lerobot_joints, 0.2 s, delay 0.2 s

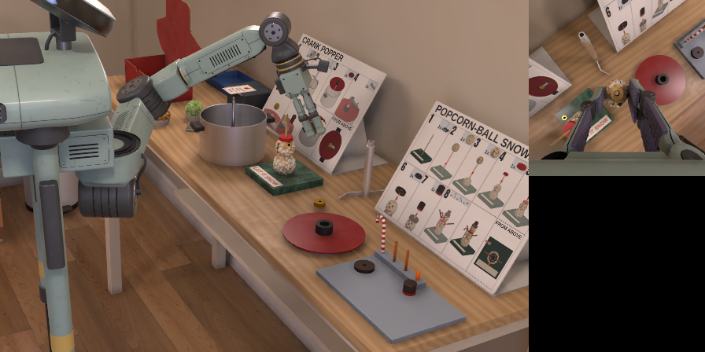R joints -73 97 59 94 77 95 2, 742 174 208, 38 -22 -90, -48 -88 1, 38. Torso joints 618. Base. Camera 25 -1491 914, 30 85 -42, 95 -32 4
{"j1.pos": -73.1, "j2.pos": 97.4, "j3.pos": 58.6, "j4.pos": 94.0, "j5.pos": 77.4, "j6.pos": 94.6, "j7.pos": 2.3, "grip.pos": 32, "t1.pos": 617.7, "forward.pos": 0.0, "left.pos": 0.0, "turn_left.pos": 0.0}

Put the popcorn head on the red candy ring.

{"j1.pos": -73.8, "j2.pos": 98.3, "j3.pos": 57.1, "j4.pos": 78.1, "j5.pos": 75.4, "j6.pos": 100.7, "j7.pos": 23.7, "grip.pos": 24, "t1.pos": 617.7, "forward.pos": -0.1, "left.pos": 0.0, "turn_left.pos": 0.0}
